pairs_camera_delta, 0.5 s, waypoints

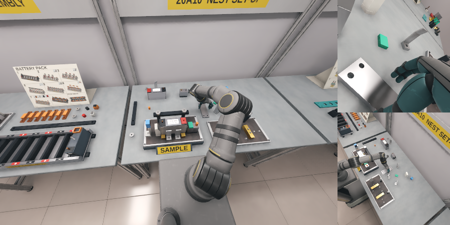R 271 -39 854, 0 61 79, 100 -6 4, 63, tips 13 1 104, 18 77 106, 4 77 106. Base. Head -6 53. Camera 691, 0 -61 -80

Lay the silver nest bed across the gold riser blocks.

position x=+1 y=+13 z=+19 grip=-1 index index_x=+0 index_y=+0 index_z=+0 middle middle_x=+0 middle_y=+0 middle_z=+0 | base forward=+0 left=+0 turn_left=+0.0
